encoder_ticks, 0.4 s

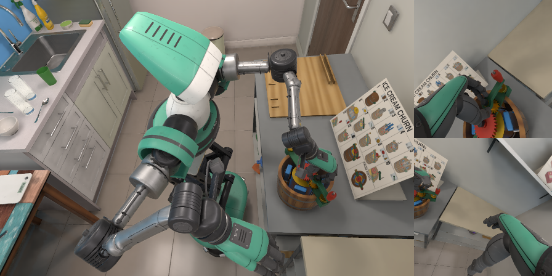R joints 74 101 -22 114 -78 94 -160, 348 -414 431, 0 0 -100, 100 -1 0, 96, tips 15 -12 123, 21 106 124, 4 106 125, -13 107 122, -28 104 102. L joints 105 9 -93 90 62 -88 88, 513 -82 213, -1 1 -100, -99 -10 1, 23, tips 15 -28 124, 24 -66 125, 6 -65 125, -10 -40 66, -21 -39 59. Torso joints 269. Base. Camera 368 -541 1004, -29 53 -80, 94 32 -13
2884,3198,1792,3345,1161,3119,226,96,15,-12,123,21,106,124,4,106,125,-13,107,122,-28,104,102,3239,2153,992,3075,2758,1052,3046,23,15,-28,124,24,-66,125,6,-65,125,-10,-40,66,-21,-39,59,269,0,0,2048

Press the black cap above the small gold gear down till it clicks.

2885,3199,1791,3345,1162,3118,225,96,15,-12,123,21,106,124,4,106,125,-13,107,122,-28,104,102,3238,2154,991,3078,2757,1052,3048,0,15,-34,124,24,-57,125,6,-58,125,-10,-40,66,-21,-39,59,269,0,0,2048
